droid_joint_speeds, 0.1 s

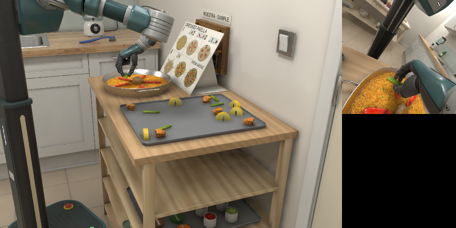R joints 64 48 -85 101 116 -82 -98, 365 -101 90, -12 9 -99, -79 59 15, 12, tips 15 33 124, 24 60 126, 7 60 125, -10 42 59, -22 40 53. Torso joints 803. Base. Camera -540 -1327 519, 64 66 -38, 72 -69 1

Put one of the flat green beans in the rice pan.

[-0.05, -0.50, -0.04, -0.18, -0.02, 0.35, 0.38, 1.00, 0.000, 0.000, 0.000, 0.000, 0.000, 0.000, 0.000, 0.000, 0.000, 0.000, 0.000, 0.000, 0.000, 0.000, 0.000, 0.006, 0.000, 0.000, 0.00]
